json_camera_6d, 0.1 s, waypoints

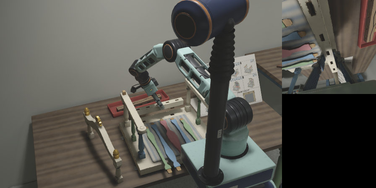R 105 56 1832, 45 66 60, -32 -51 80, 29. Base. Camera 1169, -5 -83 -56
{"arm": {"position": [0.105, 0.056, 1.832], "rotation": [-0.835, 0.550, 0.012, -0.323, -0.508, 0.799], "gripper": 0.029}, "base": [0.000, 0.000, 0.000]}

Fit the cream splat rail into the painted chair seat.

{"arm": {"position": [0.105, 0.069, 1.840], "rotation": [-0.836, 0.548, 0.010, -0.325, -0.511, 0.796], "gripper": 0.000}, "base": [0.000, 0.000, 0.000]}
